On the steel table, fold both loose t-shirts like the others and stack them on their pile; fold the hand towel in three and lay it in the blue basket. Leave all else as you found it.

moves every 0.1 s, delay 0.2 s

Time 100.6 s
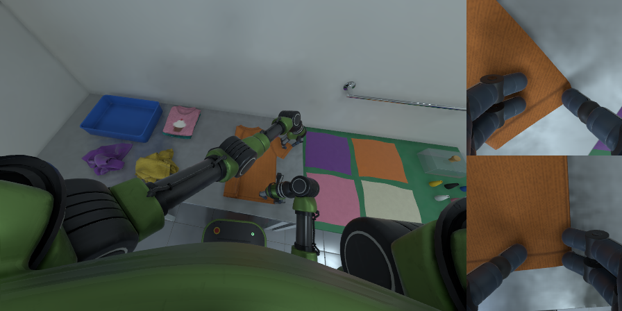C561 R539693295500600500598501480029t500476645i512523646m488522647e545650206 L575693368500600500600500506029t500524645i512477646m488477646e498613309 E505562

Ri500499500
Rt500499500 Lt500500501i500499501
Rt500499501i500499501
Rt500504500i500496500m500496500 L498502499t500496500i500504500m500504500
R498502500i500496500 L497502499t500495500
R497503500t500504500i500495500m500496500 L495502499t500495500i500505500m500504500
R496502500t500504500i500496500m500496500 L495502498t500495500i500504500m500504500
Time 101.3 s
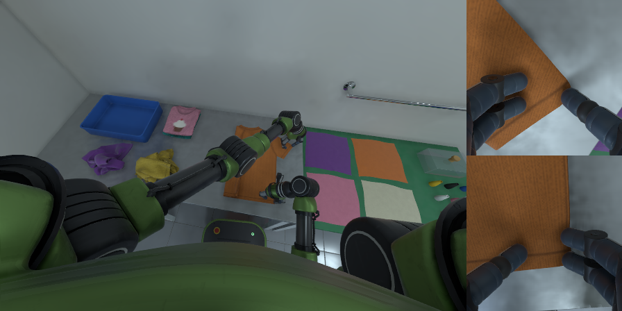C561 R539693295499600501598501480028t500477645i512522646m488522646e545650207 L575693368500600501600500506028t500523646i512478646m488478646e498613309 E505562

R496502500t500504501i500496501m500496501 L494502498t500495500i500504500m500504500
R496502500i500496501 L494502498t500495500i500504500
R496502500t500504500i500496500m500496500 L494502498t500495500i500504500m500504500
R495503500t500504500i500495500m500495500 L494502498t500496501i500504501m500503501
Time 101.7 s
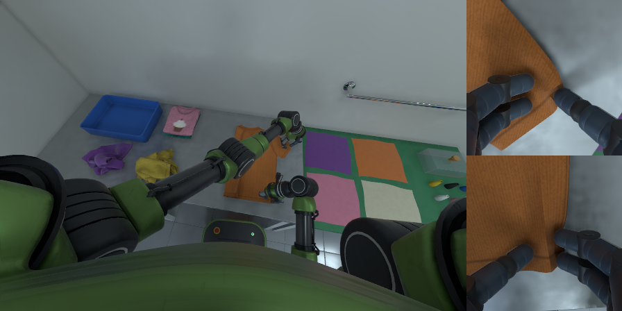C561 R538693295499600500598501480015t500483645i512516647m488516646e546650207 L574693368500600501600500506014t500515645i512484646m488484646e496615308 E505562

Rt500504500i500495500m500495500 L495502498t500496500i500503501m500503501
R496502500t500504500i500495500m500496500 L495502498t500495500i500504500m500503500
R497502499t500503500i500495500m500496500 Lt500495500i500505500m500504500
Rt500503500i500495500m500496500 Lt500495500m500504500
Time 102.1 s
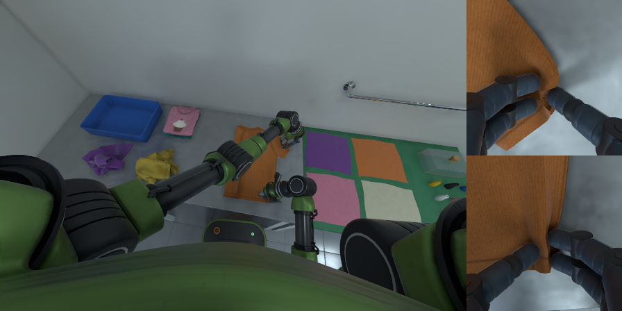C561 R537693295500600500598501480005t500488645i512510647m488511646e547650207 L573693368500600501600500506004t500510645i512489646m488488646e495618307 E505562

Rt500503501i500495500m500496501 Lt500496500i500504500
Rt500504501i500495500m500496501 L498502498t500495500i500504500m500504500
R499503499t500499500i500494500m500495500 Li500505500m500504500
Ri500493499m500493499 Lt500499500i500506500m500505500
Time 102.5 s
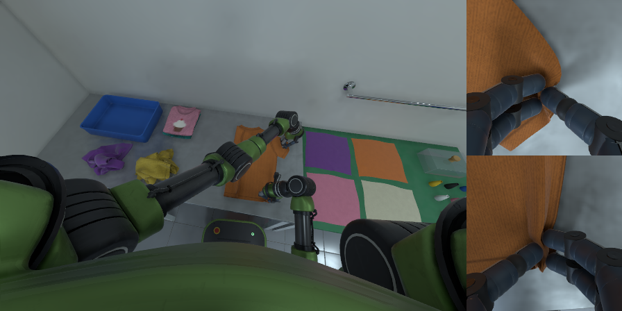C561 R537693295500600501598501480000t500491646i512507647m488507647e547650207 L572693368500600501600500506000t500505646i512492647m488492646e494618307 E505562

Rt500507497i500494497m500494497 Lt500500499i500501499m500506500
Rt500519492i500488493m500488494 Li500501499m500507499
Rt500528485i500482489m500482489 Lt500492497i500506498m500505498
Rt500528483i500479488m500480488 Lt500482491i500514494m500511494
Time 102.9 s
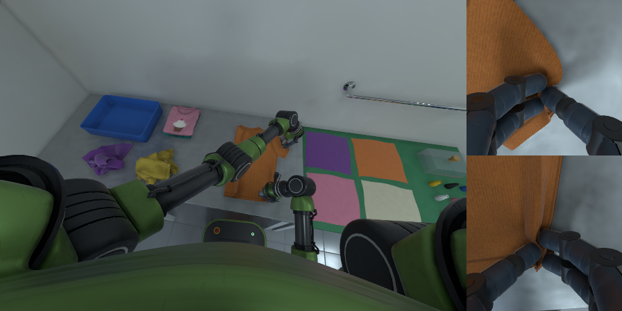C561 R537693296500600501598501480000t500489646i512504647m488504647e547650207 L572693368500600501600500506000t500506647i512493648m488494647e494618307 E505562

Lt500474484i500521489m500518489
Rt500527484 Lt500472482i500523488m500521488
Rm500480489
Lm500517490
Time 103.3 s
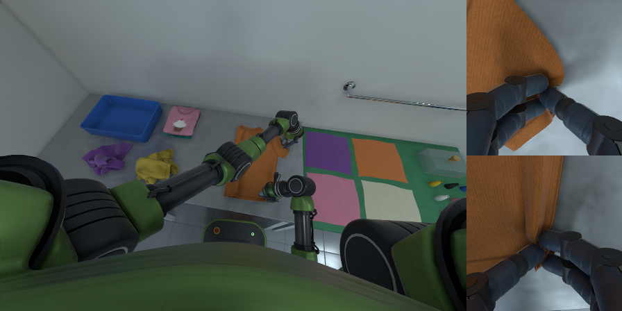C561 R536693295499600501598501480000t500492645i512504646m488504646e547650207 L572693368500600501600500506000t500502644i512495646m488498645e494618307 E505562

hold
L499501498
R500502499 L498500498
R500501499 L497497498
R499500499 L496494499499501500500
R498499499 L494489499500502500500
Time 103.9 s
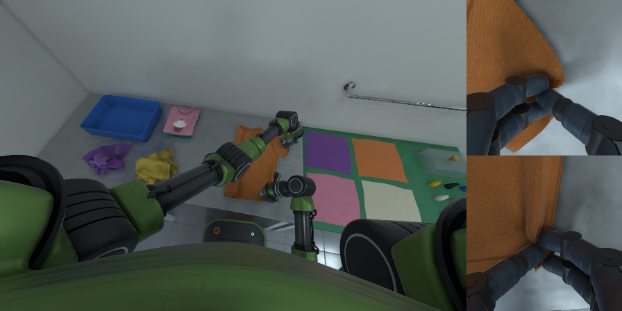C561 R536693295499600501598501480000t500492645i512504646m488504646e547650207 L572693368500600501600500506000t500502644i512495646m488499645e494618307 E505562

R497497499 L493484500500503500500
R496495499 L490480500500503500500
R496493499 L488476501500503500500t500477485
R495492500 L484473502500504500500
